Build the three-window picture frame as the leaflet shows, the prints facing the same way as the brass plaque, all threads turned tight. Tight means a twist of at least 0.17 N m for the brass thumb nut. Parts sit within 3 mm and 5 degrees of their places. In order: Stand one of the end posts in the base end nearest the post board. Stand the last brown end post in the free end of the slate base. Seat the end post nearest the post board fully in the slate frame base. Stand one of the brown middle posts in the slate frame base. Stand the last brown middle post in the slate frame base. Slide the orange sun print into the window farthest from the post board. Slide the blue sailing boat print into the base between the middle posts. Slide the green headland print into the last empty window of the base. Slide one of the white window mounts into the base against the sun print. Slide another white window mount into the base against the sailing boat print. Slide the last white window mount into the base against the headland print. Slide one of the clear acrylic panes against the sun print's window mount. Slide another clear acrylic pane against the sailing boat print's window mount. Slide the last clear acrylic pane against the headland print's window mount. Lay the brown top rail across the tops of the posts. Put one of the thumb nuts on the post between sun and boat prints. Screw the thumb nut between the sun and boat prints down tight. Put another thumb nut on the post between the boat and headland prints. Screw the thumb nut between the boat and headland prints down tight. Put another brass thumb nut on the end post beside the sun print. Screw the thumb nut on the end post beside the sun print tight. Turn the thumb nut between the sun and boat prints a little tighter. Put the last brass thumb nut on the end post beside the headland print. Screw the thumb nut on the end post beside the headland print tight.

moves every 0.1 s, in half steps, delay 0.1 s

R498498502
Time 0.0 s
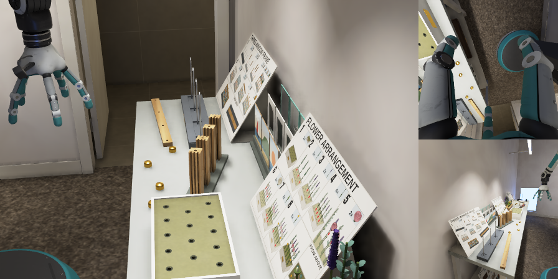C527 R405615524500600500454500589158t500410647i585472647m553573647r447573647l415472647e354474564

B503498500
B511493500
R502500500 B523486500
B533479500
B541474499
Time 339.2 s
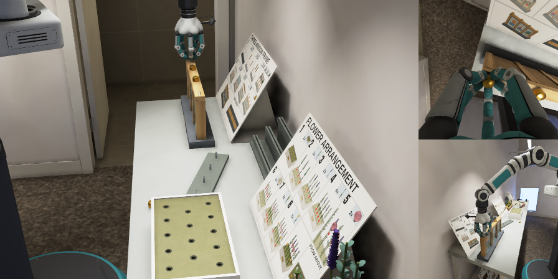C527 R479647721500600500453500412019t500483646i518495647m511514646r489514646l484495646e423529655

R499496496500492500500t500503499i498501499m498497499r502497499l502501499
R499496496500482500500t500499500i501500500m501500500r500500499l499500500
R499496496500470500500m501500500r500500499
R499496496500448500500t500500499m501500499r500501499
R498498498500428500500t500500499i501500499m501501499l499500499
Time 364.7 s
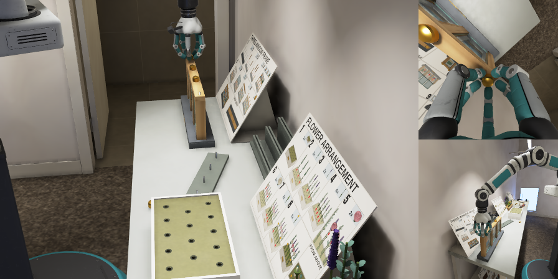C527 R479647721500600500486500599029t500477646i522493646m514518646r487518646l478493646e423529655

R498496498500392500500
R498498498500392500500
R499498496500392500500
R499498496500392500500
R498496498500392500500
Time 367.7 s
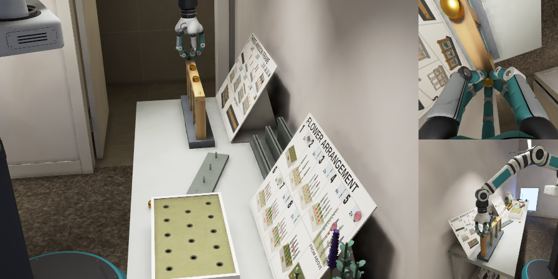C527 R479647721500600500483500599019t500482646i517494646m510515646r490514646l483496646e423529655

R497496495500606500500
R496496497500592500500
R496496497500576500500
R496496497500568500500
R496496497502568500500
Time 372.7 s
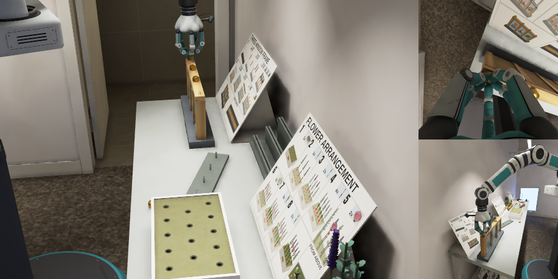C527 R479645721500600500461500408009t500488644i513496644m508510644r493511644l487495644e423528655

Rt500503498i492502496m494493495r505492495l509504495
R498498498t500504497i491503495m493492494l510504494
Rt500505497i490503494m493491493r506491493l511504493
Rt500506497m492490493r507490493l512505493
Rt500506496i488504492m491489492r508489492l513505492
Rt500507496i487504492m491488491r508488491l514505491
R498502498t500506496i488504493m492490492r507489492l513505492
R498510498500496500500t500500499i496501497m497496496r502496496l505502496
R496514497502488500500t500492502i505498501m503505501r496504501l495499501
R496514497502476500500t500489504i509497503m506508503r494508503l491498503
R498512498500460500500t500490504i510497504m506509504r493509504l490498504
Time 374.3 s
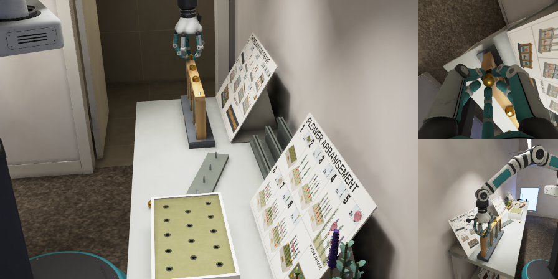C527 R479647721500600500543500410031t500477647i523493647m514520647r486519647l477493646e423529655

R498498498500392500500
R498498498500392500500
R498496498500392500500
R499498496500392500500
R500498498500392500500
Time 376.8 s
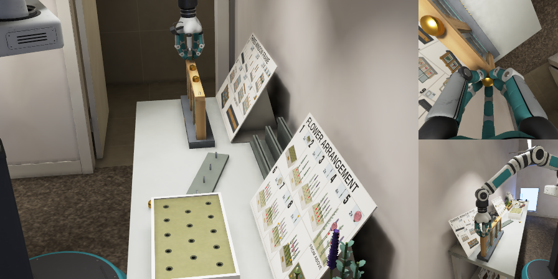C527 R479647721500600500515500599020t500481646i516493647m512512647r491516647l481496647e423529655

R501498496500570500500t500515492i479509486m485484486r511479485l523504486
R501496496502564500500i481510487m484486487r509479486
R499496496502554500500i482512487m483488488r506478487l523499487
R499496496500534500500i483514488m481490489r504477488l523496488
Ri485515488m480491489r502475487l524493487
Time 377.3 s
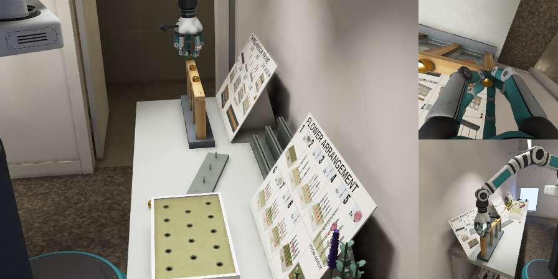C527 R479647722500600500556500583017t500483646i513491645m513508645r496517646l481500646e423529655

Rm480493489r501475487l525492487
Ri486515489l525492487
R501500496500506500500i486515489m480494489r500475487
R501500496500528500500
R499502494500554500500i488515490m483495491r499476488l523495487
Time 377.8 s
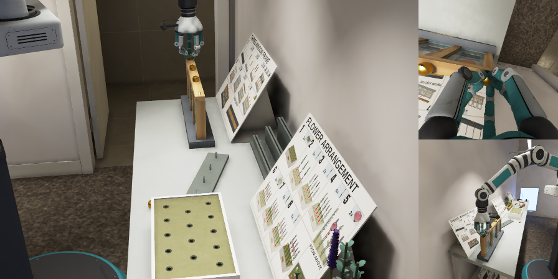C527 R479645722500600501567499574010t500486644i513498644m505510643r491510644l486489645e423529655

R499508494500566500500t500510494i491508494m490497496r501484492l517503490
R497512491500564502500t500502499i493500497m499495498r506495497l506508496
R497512491500542502500t500500501i496500498m501497499r504498498l504507497
hold
Rt500500499i495501498m498497499r502496498
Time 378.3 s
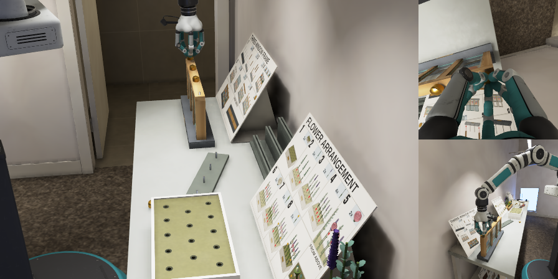C527 R479645722500600501589499545010t500487644i513496645m507510644r493511644l486493645e423528655

Rt500501499i494502497m497496498r503495497l506504497
R497512495498504500500t500502499i492502496m497495497r503494497l507505496
R495512493498526500500i491503495m496494496r504493496l508505495
R495512493500552500500t500503499i490503495m495493496r505492496l509506495
R495512493500564502500t500504498i489504494m494493495r505490495l511505494
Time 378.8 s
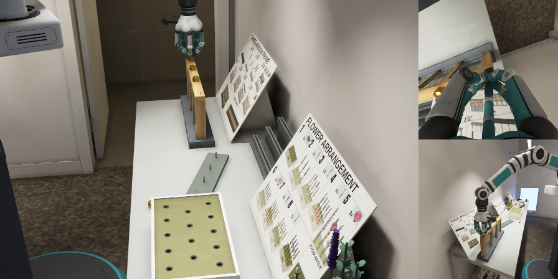C527 R479645722501600501596499527010t500487644i512494645m508509644r494512644l485495645e423528655

R495512495500564502500t500505497i489505493m493492494r505489493l512504493
R495514495500552502500i488507492m491492493r505487492l514503492
R495514495500536500500t500506496i487508491m490492492l515502491
R495514495500518500500t500507496i486508491m489491492r504485491l517502491
Rt500508496i485508490m488490491r505484490l518501490
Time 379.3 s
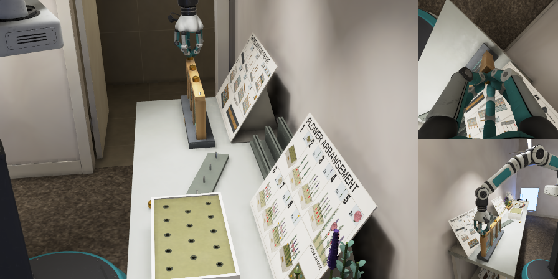C527 R479645722501600501599499487010t500487643i511493644m510507644r497514644l484499645e423528655

Rt500508495m487490490r505483489l519501489
hold
R495512495500504502500
R495512495500528502500
R495512495500552502500
R495512495500566500500m487490490
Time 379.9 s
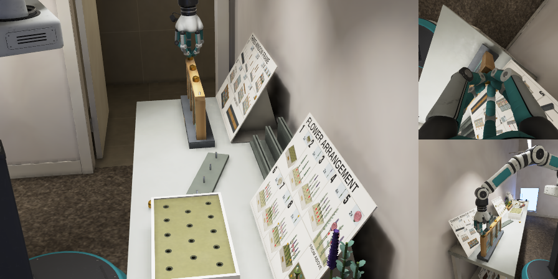C527 R479645722500600501593500463010t500488643i511493644m511506644r499514644l483502645e423528655

R495512495500564500500
R493512495500540502500i485509490r502483491
R493512495500516502500
hold
hold
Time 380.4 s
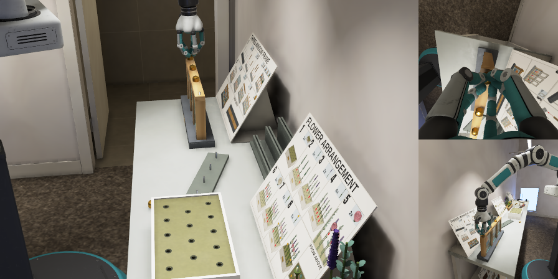C527 R479645722501600501581500441010t500487643i510492644m512504643r501514643l483504644e423528655

R498498498500500500500
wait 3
R498498498
hold
hold
Ri486509490
Rm488491491r503485492l519498490
R496502497t500506496i490508492m490493493r501488493l517498491
R492510497500498500500t500497500i501504498m497503499r495497499l506495497
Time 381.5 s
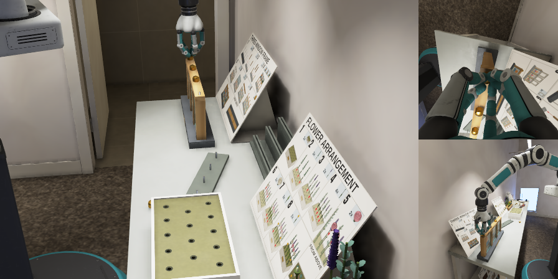C527 R480645721501600501581500441009t500487643i510493644m511505643r501513643l483504645e423528655

R490514496t500488502i513500502m504513503r487507503l495492501
Rt500485503i517499503m506515503r485510504l490491502
Ri517498504m505513503r485509504l489490503
Ri509498502m503510502l493493502
Rt500499501i502499501m501504501r496501501l498496501
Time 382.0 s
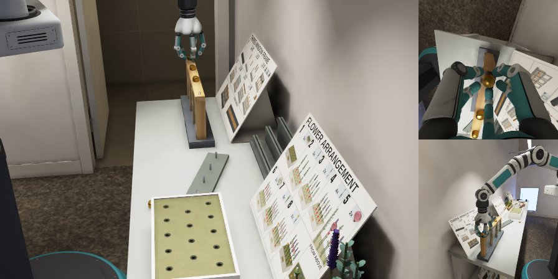C527 R479647722500600500581500442038t500472646i527492647m515521646r484523647l474493646e423529655

Ri499500500m500501500r500499500l501499500
R501496496t500501500
R501496496t500501500
Rr501500500
Ri499500500
hold
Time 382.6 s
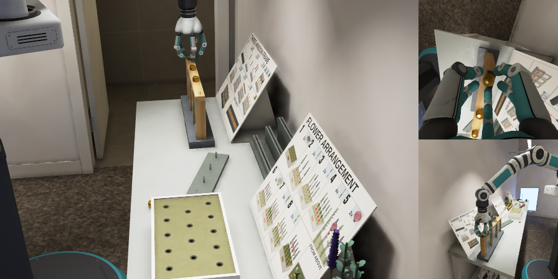C527 R479647721500600501581500442038t500473647i526492647m516522646r484522647l474491647e423528655

hold
R501500496
R501504496
hold
hold
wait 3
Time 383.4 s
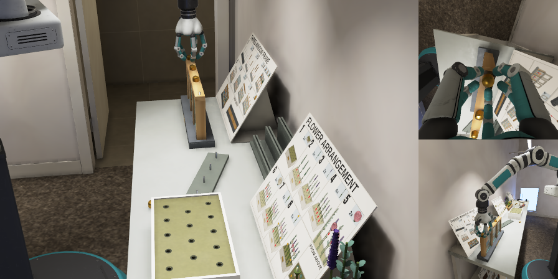C527 R479647721500600501581500442038t500473647i526492647m516522646r484522647l474492647e423529655

R496498497
hold
R498498498
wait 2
R498498498500498500500t500502500i498500500m500499500r501498500l501501500
Rt500505500i495501500m498496500r503496500l505502500
R498498498500496500500t500505500i494502500r503496500
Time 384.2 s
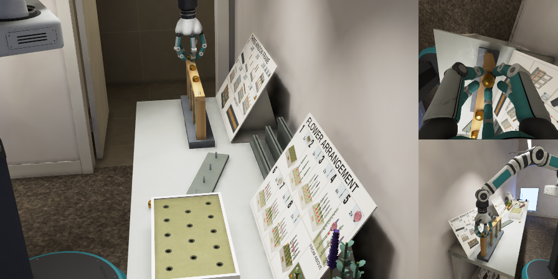C527 R479648721500600500582500443035t500475647i524492647m515521646r485521647l476492647e423529655

Rt500505500i494502500m497496500r503496500l505501500
R498496498500496500500t500505500i494502500m497496500r503495500l505501500
Rt500505500i494502500m497496500r503495500l505502500
Rt500505500i494502499m497496500r503495500l505502500
R499498496t500501500i499500499m498498500r501499499l503501500
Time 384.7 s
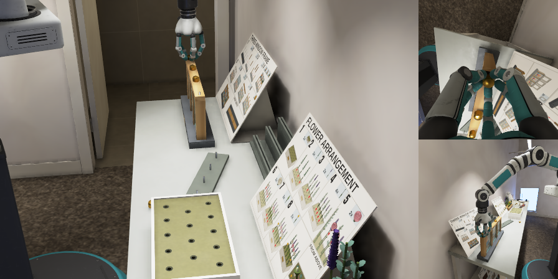C527 R479647721500600500583500445022t500482647i517494648m512516647r488515648l482494648e423529655

Rt500505497i490503495m495493496r506492495l508503496
Rt500511493i482506489m490487490r511486489l516505490
R499498496500504500500t500515491i476508485m487482486r514481486l521507486
R499498496500528500500r513482487
R499496496500552500500i478508486m489483488l519506488
R498496498500564500500m488484488r511482487
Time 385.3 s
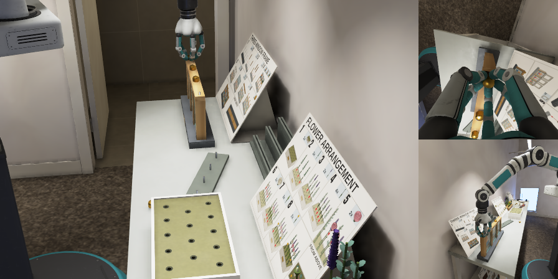C527 R479648721500600500575500434019t500483646i516493647m512514646r491515646l484495646e423529655

R500496498500566500500i479511486m486486488r509481488l519504488
R500496498502564500500i480514486m484487488r506479488l519501489
R501496496502554500500i482516486m482489489r504478488l520498489
R499494496500532500500i483518486m481491489r503476487l521494488
Ri484519487m480493490r502476488l522492489
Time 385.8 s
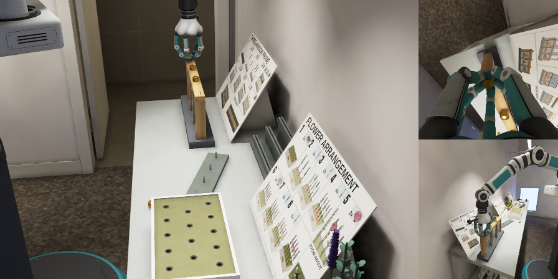C527 R479648721500600501531501405019t500483646i513489646m515509645r495517646l483501646e423529655

R499494496500504500500i484520487m479494490l522491488
Ri484521487r502476487l523489488
Ri484521486m478495489l523488488
Rt500511494i485514490m485493492r506483491l518496491
R499496496500500500500t500504498i495505497m495498498r502494497l506499497
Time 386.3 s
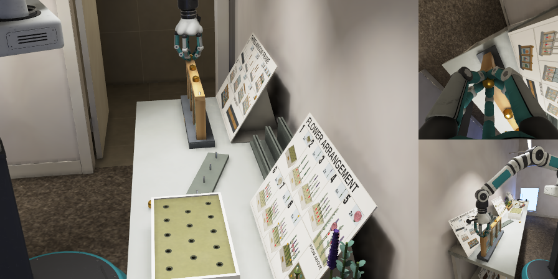C527 R479648721500600500529500404018t500483646i514491647m515510645r492516646l483496646e423530655

Rt500499500i500499500m501500500r501500500l499504500
Ri500499500l499503500
Rt500499500i500499500m500501500r500500499l499503500
R499496496t500499499i500500499r499500499l499503499
Rt500497499i503500499m501503499r498502499l497503499
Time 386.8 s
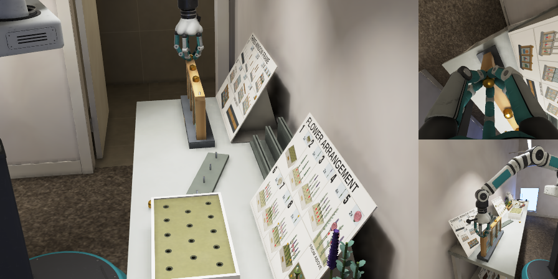C527 R479648721500600500529500404023t500481647i516489647m517511646r492518647l482494647e423529655

Rt500493500i509500499m502508500r495505500l492502499
R498494498t500492500i511501499m501510500r494504500l491499499
R498482498t500495500i507502500m500508501l494496500
R499470492500494500500t500498500m499504501r497501500l498496501
R502460466500478500500t500500501m499502501r498500501
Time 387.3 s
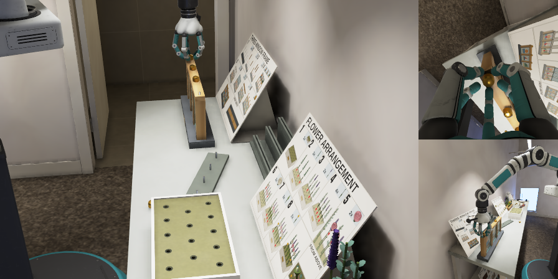C527 R479645721500600500529500404037t500473646i525490646m517521646r486522646l474494645e423527654

R505460436500458500500m499501501
R509468410500438500500
R512482396500424500500
R511494400500420500500
R509502414498428500500
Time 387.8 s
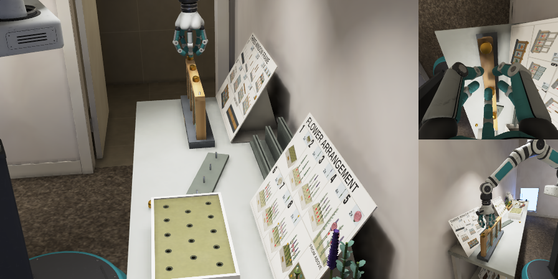C527 R481638701500600501572500431038t500473647i526491646m516522647r484522647l474492646e425510644

R504510442498454500500
R501514468500480500500
R500508486
hold
hold
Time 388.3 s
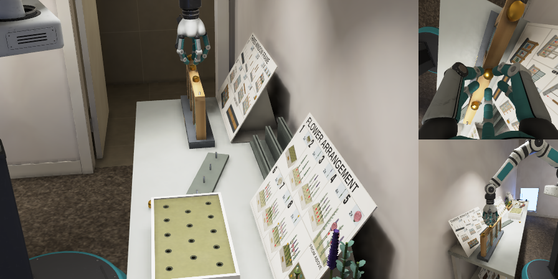C527 R482641691500600500589500454038t500473647i526491646m516522647r484522647l474492646e426508641

R498504498
R500512498
R500520498498500500500
R500524498
R498520498
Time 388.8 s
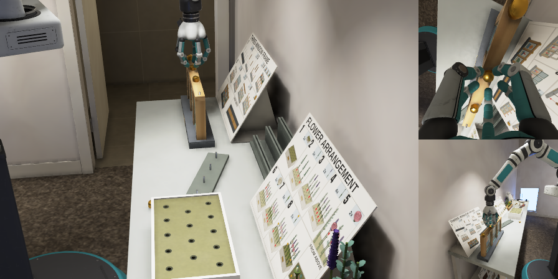C527 R483646691500600499589499454038t500473647i526491646m516522647r484522647l474492646e427511642

R498514498
R498508498
hold
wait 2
Rt500504500i498501501m497497500r502496500l503500501
R498496498500498500500t500506500i496502501m496496500r503495500l504501501
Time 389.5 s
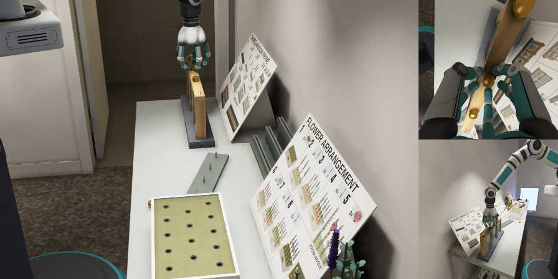C527 R483648691500600499589499454036t500474647i525491646m516521647r485521647l474492647e428513643

Rt500506500i496502500m496495500r504495500l505501500
R500498498502496500500t500506500i494502500m497495500r504495500l506502500
Rt500506500i494502500m497495500r504495500l506502500
R499498496500496500500t500506500i495502500m496495500r504495500l506502500
Rt500501499i494502499m496495499r501499499l506502499
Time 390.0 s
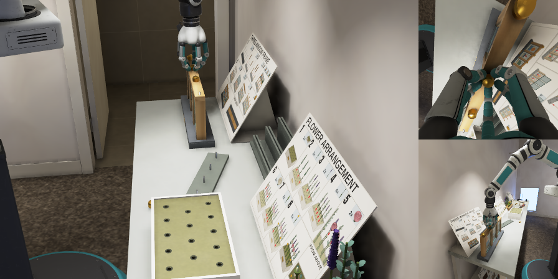C527 R483647691500600500590500457022t500481648i519494647m511516647r489515648l481494648e428513643

R498498498500498500500t500505497i495502497m497495497r504495496l505502497
R499500496500498500500t500511494i488504493m492489492r509488492l512504493
R499498496t500516492i481506489m488483487r513482488l520506488
Rt500518491i479507487m486481486r514480486l522507487
Rm487481486l521506487
